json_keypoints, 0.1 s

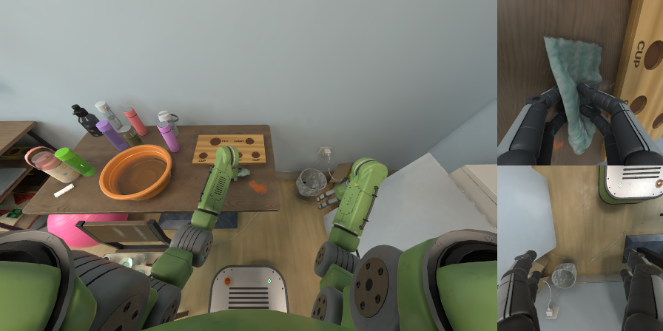R 413 -392 787, 0 0 -100, 1 100 0, 126, tips 18 -74 147, 18 74 147, -18 74 147, -18 -74 147. L 582 81 767, 32 1 -95, 95 5 32, 0, tips 19 2 146, 18 -12 146, -18 -8 147, -18 6 147. Base. Head 0 53. Camera 107 -1 1482, 60 0 -80, 0 -100 0
{"right": {"points": [412.6, -392.0, 906.5, 412.0, -465.3, 786.7, 413.2, -319.2, 786.4], "thumb": [18.4, -73.8, 146.7], "index": [18.4, 73.6, 146.7], "middle": [-18.4, 73.6, 146.7], "ring": [-18.4, -73.6, 146.7]}, "left": {"points": [543.2, 79.8, 880.9, 591.2, 81.5, 770.5, 572.3, 80.6, 764.1], "thumb": [19.5, 2.1, 146.1], "index": [18.4, -12.3, 146.0], "middle": [-18.4, -7.9, 146.6], "ring": [-18.4, 6.3, 146.7]}, "base": [0.0, 0.0, 0.000], "head": [0.000, 0.929]}

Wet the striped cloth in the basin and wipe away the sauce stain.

{"right": {"points": [412.9, -392.0, 906.5, 412.2, -465.3, 786.6, 413.3, -319.2, 786.3]}, "left": {"points": [523.8, 79.3, 884.5, 568.4, 81.1, 772.7, 549.3, 80.1, 766.8], "thumb": [18.4, -23.3, 129.5], "index": [18.4, 24.1, 123.5], "middle": [-18.4, 29.5, 121.1], "ring": [-18.4, -30.0, 121.2]}, "base": [-0.1, 0.0, 0.000]}
